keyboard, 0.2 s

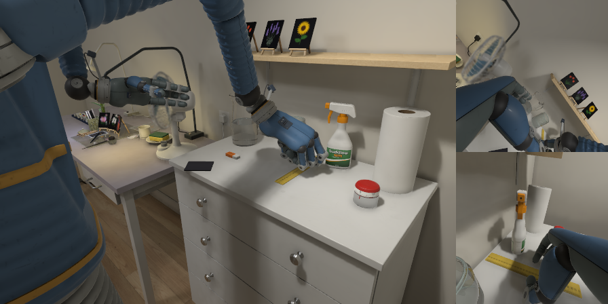R 243 443 905, 26 93 26, 71 0 -70, 23, tips 29 40 176, 31 109 178, 11 70 119, -19 65 106. L -210 201 1025, 94 15 -31, -29 -18 -94, 154, tips 26 17 196, 37 -167 199, 7 -168 200, -22 -169 194. Camera 463, -2 40 92, 100 5 0

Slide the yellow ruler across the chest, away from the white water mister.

R> f1 x1
